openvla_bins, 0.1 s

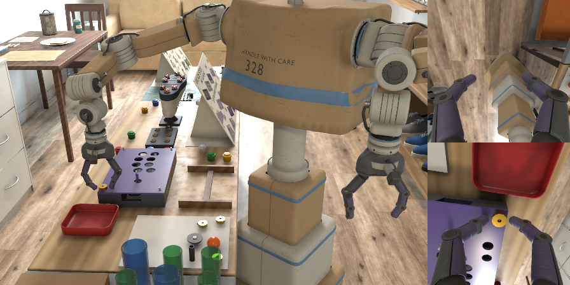R -330 126 1335, 2 90 43, -100 4 -3, 34, tips 0 -25 146, 0 25 147. L 333 145 936, 2 91 42, -100 3 -1, 78, tips 0 48 146, 0 -47 147. Base. Camera 749, -2 -90 -43

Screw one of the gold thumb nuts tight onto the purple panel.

128 128 128 128 110 120 66 128 128 128 128 128 128 128 128 128 128 128 128 158 128 128 128 128 128 128 128 128 128
